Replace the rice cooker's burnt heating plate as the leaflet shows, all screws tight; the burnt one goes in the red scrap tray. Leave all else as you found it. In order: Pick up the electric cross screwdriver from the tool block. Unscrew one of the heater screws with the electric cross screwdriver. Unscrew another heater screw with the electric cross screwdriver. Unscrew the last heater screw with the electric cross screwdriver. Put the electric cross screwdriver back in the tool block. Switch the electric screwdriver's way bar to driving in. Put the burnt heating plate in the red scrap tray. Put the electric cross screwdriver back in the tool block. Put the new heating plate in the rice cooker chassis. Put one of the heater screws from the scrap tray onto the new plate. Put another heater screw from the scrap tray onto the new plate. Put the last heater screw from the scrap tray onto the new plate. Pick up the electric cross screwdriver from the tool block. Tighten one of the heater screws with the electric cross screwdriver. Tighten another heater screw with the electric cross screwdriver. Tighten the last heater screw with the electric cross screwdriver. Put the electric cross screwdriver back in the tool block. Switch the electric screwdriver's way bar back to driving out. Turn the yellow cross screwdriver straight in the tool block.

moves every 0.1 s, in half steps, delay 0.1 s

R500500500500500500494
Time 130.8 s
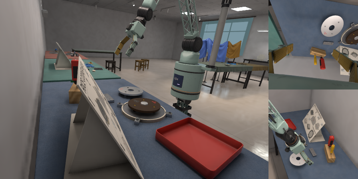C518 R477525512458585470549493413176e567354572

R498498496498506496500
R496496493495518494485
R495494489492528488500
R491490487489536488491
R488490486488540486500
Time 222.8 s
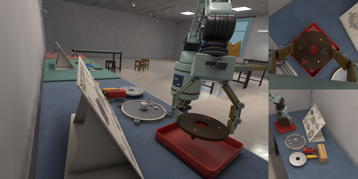C518 R563567362493596473404500527165e595417477

hold
R500514500
R498532501
R497544499
R497538499498500501500
R499528498
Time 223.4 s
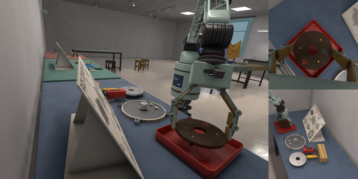C518 R562574362493596473404501527165e594421475

R501518502
R501510502
R500510500
R500508500
hold
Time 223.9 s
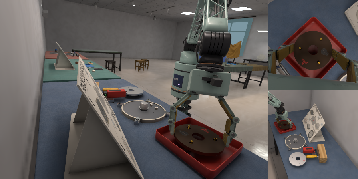C518 R562580361492596472404500527165e594425474

hold
R501502502500500500511
hold
hold
R500500500
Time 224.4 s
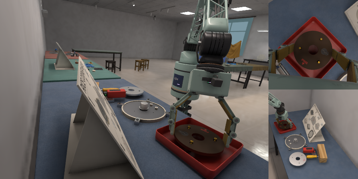C518 R562580362492596472404500527172e594425473

hold
hold
hold
R500472500498500501500
R500442500496500502500
R499410503495502503500
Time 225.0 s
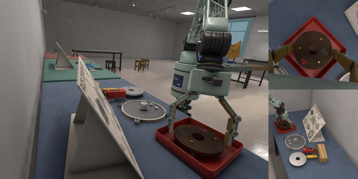C518 R562579362492596472404500527176e594423474

R494402505495506503491
R477414530497514504500
R456436554500522504478
R441470573502526504500
R434490581504528503484
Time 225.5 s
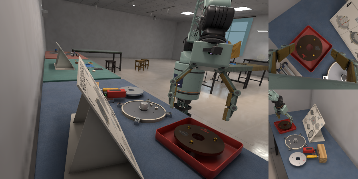C518 R557555368486594468407498537158e596405485

R429502586506528504500
R431502585506528504484
R430500587505528504500
R430502587505528504483
R432500586505528504500
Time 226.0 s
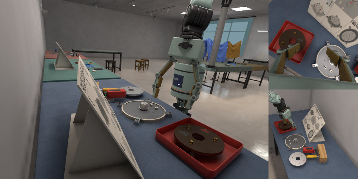C518 R539554391476594474420496560129e589395495

R431502585505528504483
R429500586503528505500
R430502587503528505483
R430502587500528504500
R430502587500528504483
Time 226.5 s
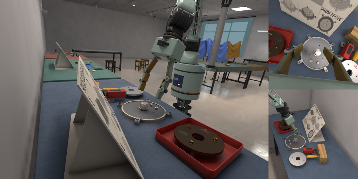C518 R520554415468593481438494578094e581389503

R432500586500526504500
R431502585499526503485
R432502586497528504500
R433500584497528504500
R440498576497526504500
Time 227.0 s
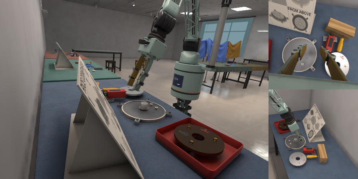C518 R501554439462591486459497591066e572385513

R445500568497522504500
R458502553497518504500
R470502538499514503500
R485500519
hold
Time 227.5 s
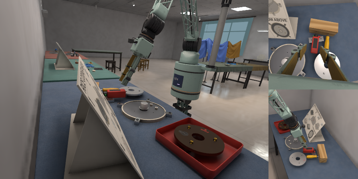C518 R488554455458590489477501597066e564382521

hold
hold
hold
hold
hold
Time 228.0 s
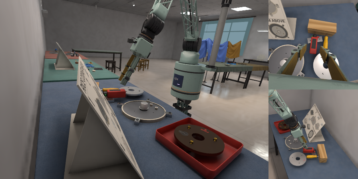C518 R487554456458590490478500597066e564383520

R496510500504502507500
R494520501505502515497
R492524497506502520500
R490520498504502521500
R492520497500500522500
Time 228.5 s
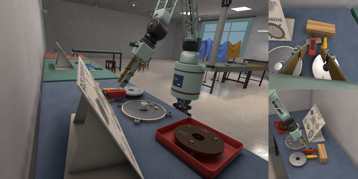C518 R485558456449586494479495598063e565386516

R493522499497498521500
R495520498495498521500
R493522499492496520497
R492524497489496517500
R492524497487496514500
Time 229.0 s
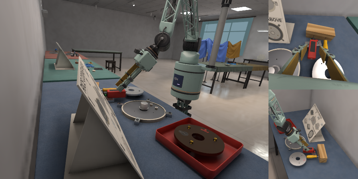C518 R483564456435575489478495598060e566393508

R492530497488496508500
R492536497
R490534498
R492532497500500500469
R495518498
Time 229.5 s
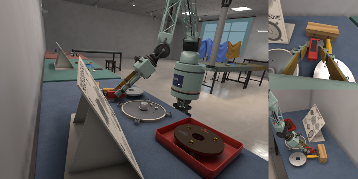C518 R481573455431571483477500597060e561401504

hold
hold
hold
hold
hold
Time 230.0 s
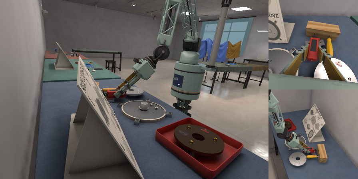C518 R480574455431571483477500597041e560403503

hold
R496488500503500492500
R490476498504500482500
R487468497504500478500
R487468496502498481500
R487472497502498486500
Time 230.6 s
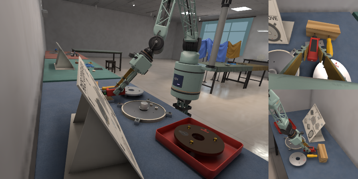C518 R479569455441580486477500597041e560397508

R487476497501498488500
R489478497500500491500
R488480495501500493500
R488480495501500493500
R488480495499498494500
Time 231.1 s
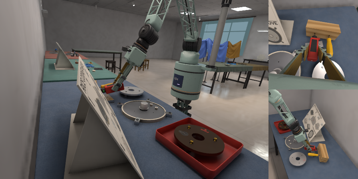C518 R476564454452587489477500597041e557392515

R489480497499498494500
R488482495500498496500
R487482496500498496500
R487482496500498496500
R485480497500498496500
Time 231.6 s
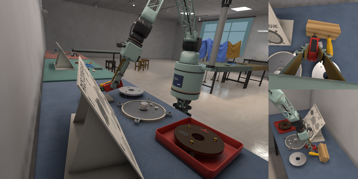C518 R474561454460591490477501597041e555391519

R484480495500498496500
R480478497501500493500
R478476496500498491500
R473472496500498487500
R468470494501500484500
